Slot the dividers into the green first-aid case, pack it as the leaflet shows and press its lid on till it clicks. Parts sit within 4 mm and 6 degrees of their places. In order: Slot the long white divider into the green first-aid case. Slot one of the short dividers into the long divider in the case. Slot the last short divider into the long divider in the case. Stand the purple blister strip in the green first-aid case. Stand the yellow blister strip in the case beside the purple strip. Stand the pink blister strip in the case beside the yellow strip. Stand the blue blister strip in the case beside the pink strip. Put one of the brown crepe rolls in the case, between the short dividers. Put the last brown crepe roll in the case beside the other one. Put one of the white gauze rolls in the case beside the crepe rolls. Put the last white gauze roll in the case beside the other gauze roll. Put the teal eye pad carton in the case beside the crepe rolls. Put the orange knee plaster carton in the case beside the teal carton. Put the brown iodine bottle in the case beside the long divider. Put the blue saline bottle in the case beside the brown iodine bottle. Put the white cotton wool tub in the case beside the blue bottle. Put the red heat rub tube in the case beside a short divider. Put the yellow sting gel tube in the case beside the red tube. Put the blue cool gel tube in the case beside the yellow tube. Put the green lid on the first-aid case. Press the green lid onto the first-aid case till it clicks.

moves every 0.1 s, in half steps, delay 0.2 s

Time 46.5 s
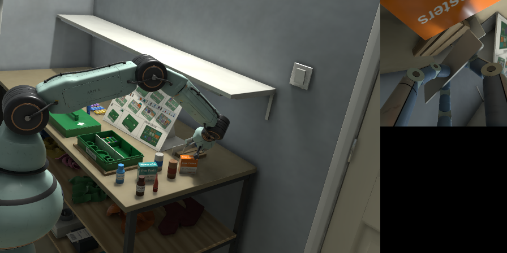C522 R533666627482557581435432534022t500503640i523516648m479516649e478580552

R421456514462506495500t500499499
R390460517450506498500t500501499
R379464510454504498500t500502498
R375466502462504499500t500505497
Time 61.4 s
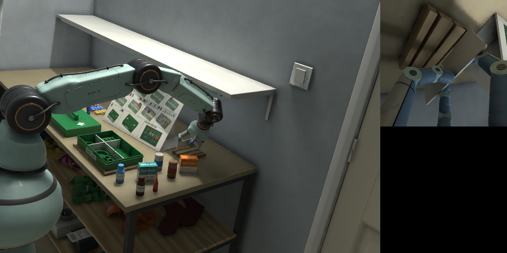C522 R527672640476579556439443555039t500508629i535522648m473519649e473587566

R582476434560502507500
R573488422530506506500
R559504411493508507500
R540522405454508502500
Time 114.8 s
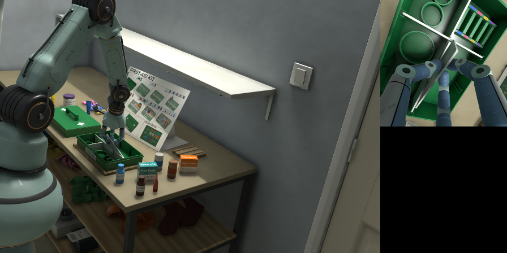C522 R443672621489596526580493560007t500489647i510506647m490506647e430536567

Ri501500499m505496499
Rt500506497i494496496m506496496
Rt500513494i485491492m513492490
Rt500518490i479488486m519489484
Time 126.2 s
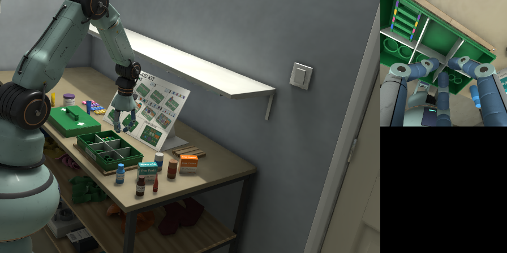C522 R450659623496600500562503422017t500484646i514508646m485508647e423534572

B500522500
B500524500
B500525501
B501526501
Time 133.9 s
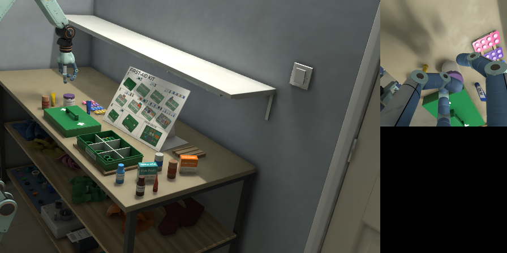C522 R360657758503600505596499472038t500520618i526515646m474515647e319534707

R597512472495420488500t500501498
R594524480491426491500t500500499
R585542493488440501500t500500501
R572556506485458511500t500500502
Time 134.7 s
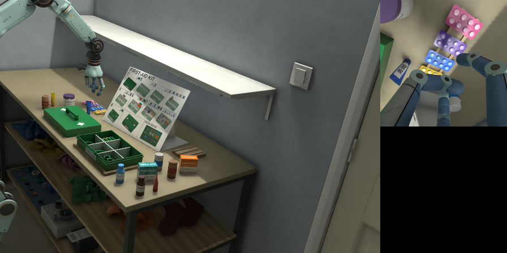C522 R398671751498600499578503563039t500522618i526515646m474515647e345559713

R507526507t500500499
R502508502500500500500t500500499
hold
Rt500500501
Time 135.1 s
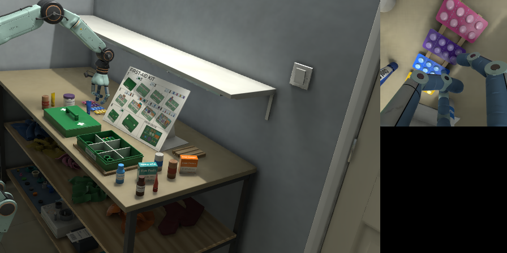C522 R401680754490599493577512562039t500522618i526515646m474515647e349569716

R498496500t500499502
R492474495502500496500
R485450487509500489500t500500499
R468434473518500477500
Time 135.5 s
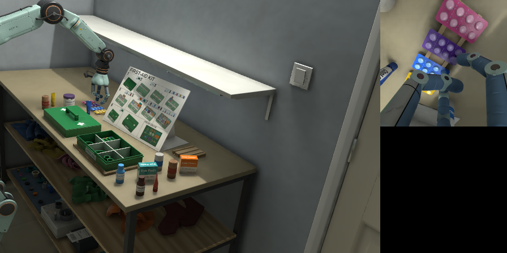C522 R400679754491599493577512562038t500521619i526515646m474515647e348566716

R449428460522500472500
R440416451509500491500
R444414453491500513500t500500501
R481436482480500524500t500500502
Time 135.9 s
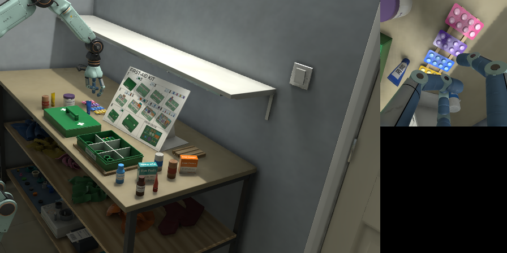C522 R394666749506600504578493563038t500521618i526515646m474515647e338547708

R517456513480500524500t500500501
R539480533487500517500t500500499
R545496536493500507500t500500499
R528502522t500500499
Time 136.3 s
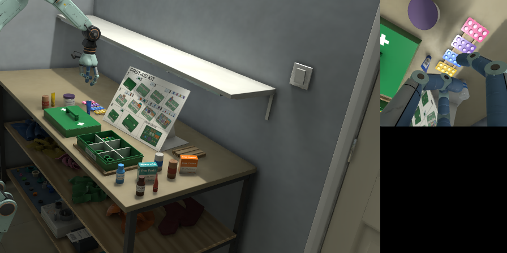C522 R389652744494600495578508563038t500521620i526515646m474515647e334542705

hold
Rt500500501
hold
hold
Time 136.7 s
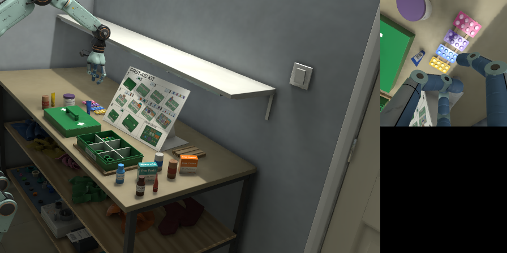C522 R395651749490599492577512562039t500522618i526515646m474515647e339548709

Rt500500499 B500504500
B500509500
B500515500
B500521500
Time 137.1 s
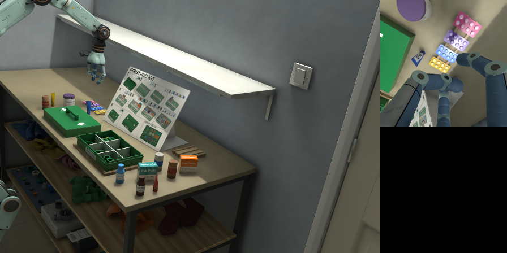C522 R394651750490599492577512562039t500522619i526515646m474515647e338548710

R500500502t500500501 B500527500
B501530500
B501533500
Rt500500499 B500534500
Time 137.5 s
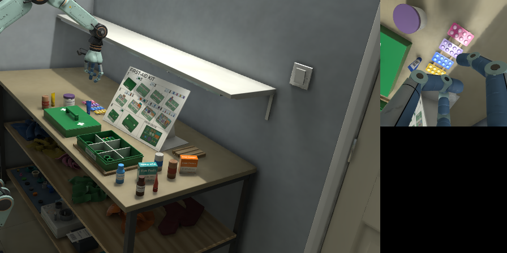C522 R388651758490599492577512562038t500521619i526515646m474515647e331549719

B500535500
B500534500
B500532500
Rt500500501 B501528499
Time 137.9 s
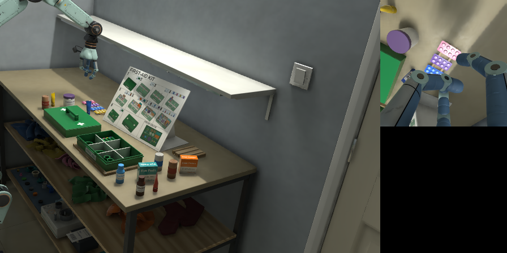C522 R378651770491599492577512562039t500522618i526515646m474515647e322549731

B501523499
B500518500
Rt500500499 B500513500
B500506500
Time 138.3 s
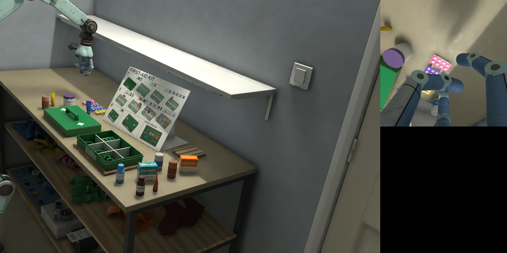C522 R371651779491599492577512562038t500521619i526515646m474515647e315548739

hold
hold
Rt500500501
Rt500500502
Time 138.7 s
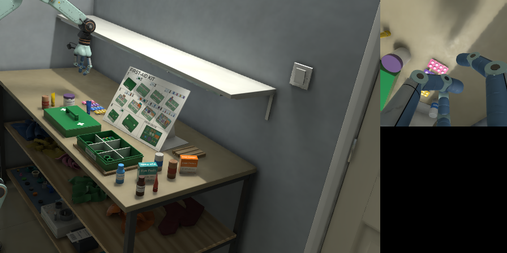C522 R370651781490599492577512562039t500522618i526515646m474515647e314548740

hold
Rt500500499
Rt500499499
Rt500500499
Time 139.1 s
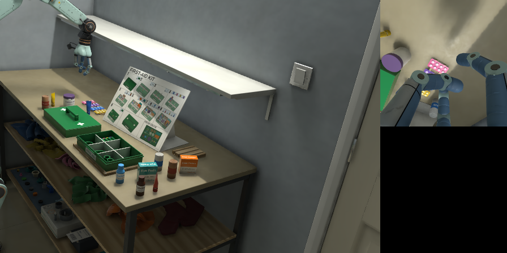C522 R370651780490599492577512562039t500522619i526515646m474515647e314549740

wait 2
R504500494500516496500t500500501
R509498487501540492500
R514500479503562488500t500500499
R516504473503576488500t500500499
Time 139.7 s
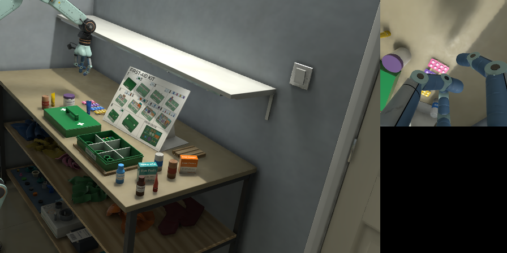C522 R371651780492599493583510555038t500521619i526515646m474515647e314547739

R518506471505582488500t500500499
R518508473507584489500
R518508471509584489500
R516508471509582491500t500500501
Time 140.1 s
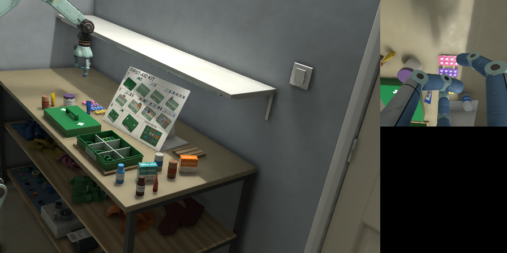C522 R375652774498600499600502501039t500521618i526515646m474515647e313544734

R516510473511584491500
R518510473513584493500t500500499
R518510471514584495500t500500499
R518510471516584495500t500500499
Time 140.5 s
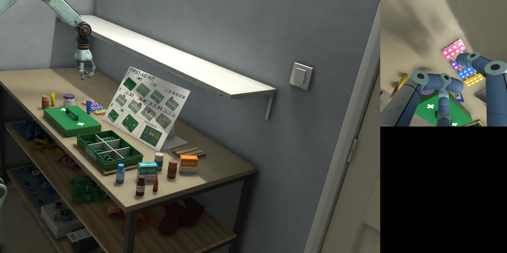C522 R379654769507600505581498442038t500521619i526515646m474515647e313541730

R518508471518584497500
R516508473520582498500t500500501
R518510473520580500500t500500502
R518510473522582502500
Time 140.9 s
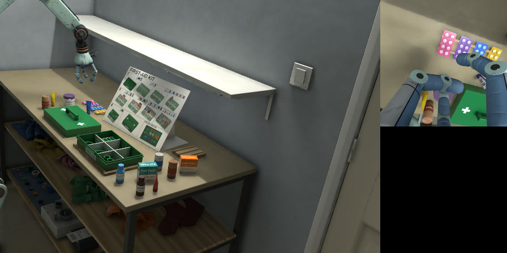C522 R383656763514598512531507405039t500522618i526515646m474515647e313540726

R518512471524580502500t500500499
R516518471526580502500t500500499
R516530471528580504500
R516546473528578506500
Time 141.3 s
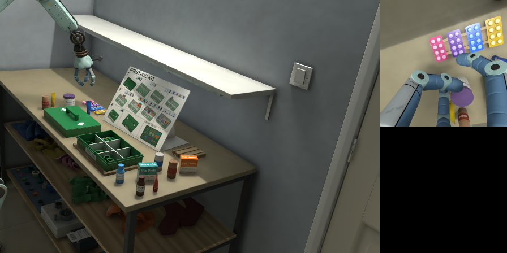C522 R387658757522596518471524407039t500522619i526515646m474515647e314539723

R514558477522560506500t500500501
R507568485514536503500
R503564492506516500500
R500554498t500500499
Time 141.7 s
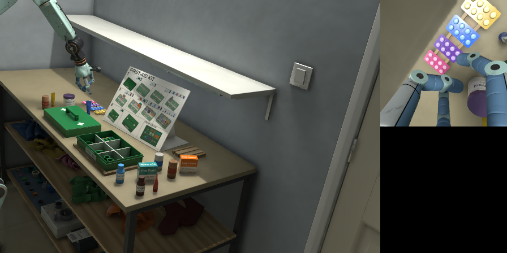C522 R391669752528593523430536439039t500522619i526515646m474515647e321545722

R500532500
R498514500500500500500
hold
R500500502t500500501
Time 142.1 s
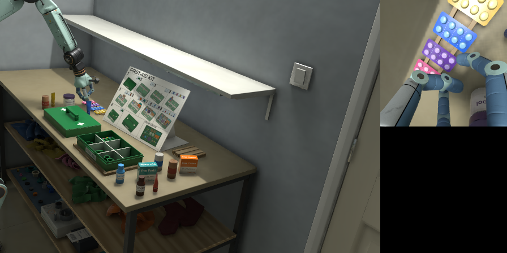C522 R391678751529593523427537442039t500522618i526515646m474515647e325550723

hold
hold
R500506502t500500499
R502516506500498500500
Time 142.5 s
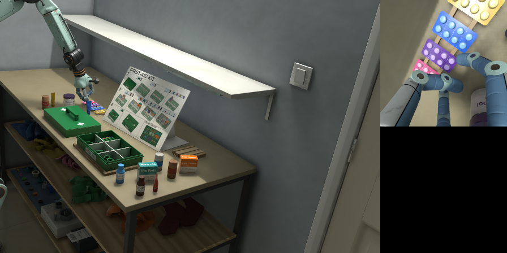C522 R391679752529593523427537442039t500522619i526515646m474515647e325550724

R504522506
R502522502
R500516500t500500501
hold
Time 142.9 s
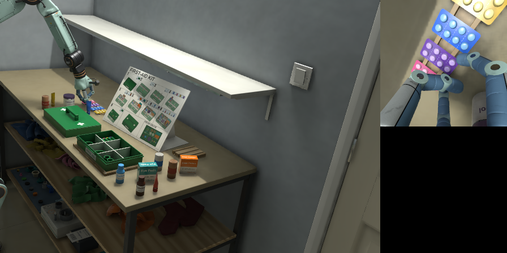C522 R391682752529593523428537442039t500522618i526515646m474515647e326552724

hold
Rt500500499
hold
Ri497499501m502498501
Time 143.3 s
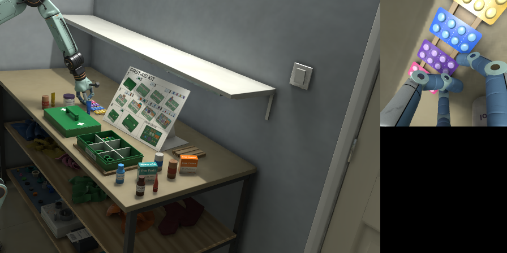C522 R391684752529593523428537442039t500522619i526515646m474515647e327554725

hold
Rt500500501
Rt500499502i497498500m504498500
Ri496498500m504498500
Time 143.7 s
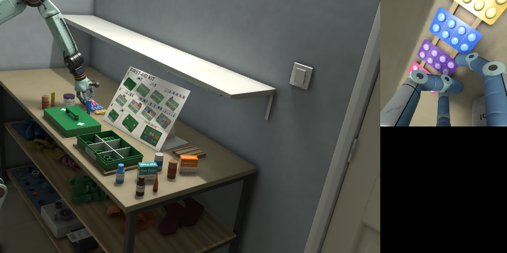C522 R391684752529593523428537442036t500522618i524514647m476514647e327554725

Rt500500499i496497500m505498500
Ri496497499m505498499
Ri496498499m505497498
Ri496498499
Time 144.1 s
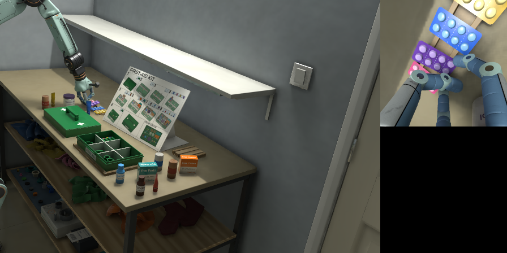C522 R391684752529593523428537442030t500521619i521512648m479512648e327554725

Rt500500501i494498498m505498498
Rt500500502i494498498m506499498
Ri493499498
Rt500500499
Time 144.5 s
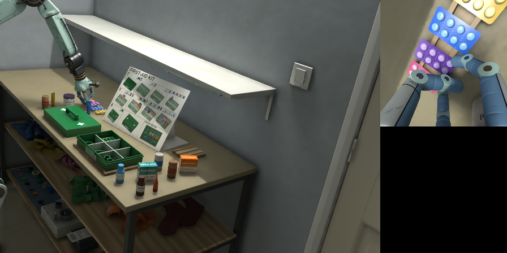C522 R391684752529593523428537442027t500521619i519510647m481510647e327553725

R498490500502500498500t500500499
R494466496504500496500
R489442491505500492500
R479424484509500489500
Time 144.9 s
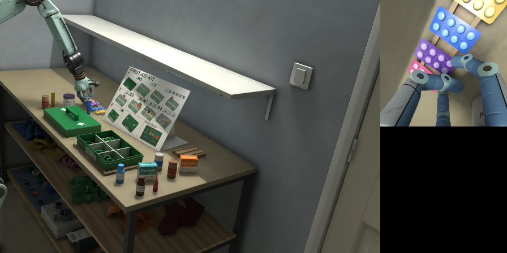C522 R391680752531592525428539443027t500521619i519510647m481510647e325551724

R474414478513500485500
R474412474513498483500
R481416466510490479500
R492418449502476472500
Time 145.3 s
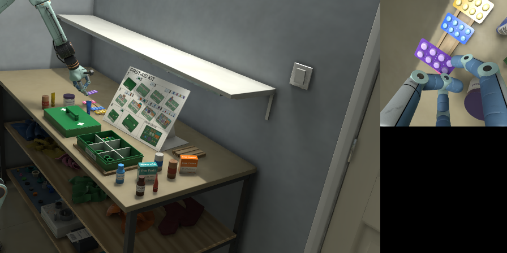C522 R386662748541585533434552446027t500521619i519510647m481510647e314537717

R510432429493462463500
R531452412481446456500
R548474404472438454500
R556490400464436453500
